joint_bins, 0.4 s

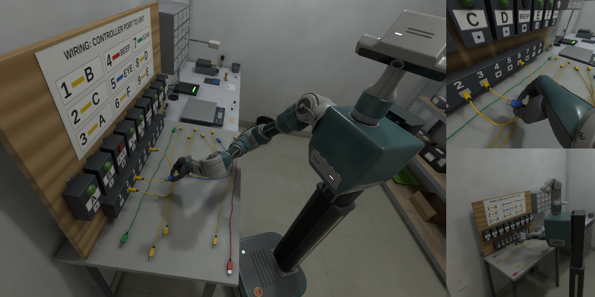R joints 16 34 -34 113 -15 -100 128, 535 -252 876, 59 0 -81, 6 -100 4, 4, tips 15 34 124, 16 60 125, 7 45 63, -10 42 56, -22 42 51. Torso joints 731. Base. Camera 610 337 1562, -32 -69 -65, -94 30 15

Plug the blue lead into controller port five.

142 122 155 96 133 111 137 0 128 128 128 128 128 128 128 128 128 128 128 128 128 128 128 128 128 128 128
